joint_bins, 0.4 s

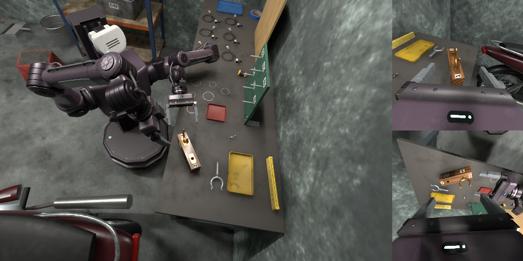R joints 157 5 -126 58 -70 77 89, 504 -1 267, 18 40 -90, -91 42 1, 110. L joints -66 108 114 144 -66 -10 -38, 450 121 129, 83 -43 -36, -46 -89 0, 110. Torso joints 385. Camera 797 -150 836, -34 36 -87, 60 80 9

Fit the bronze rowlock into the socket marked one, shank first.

127 129 129 129 128 127 128 255 123 122 140 128 128 140 123 254 129
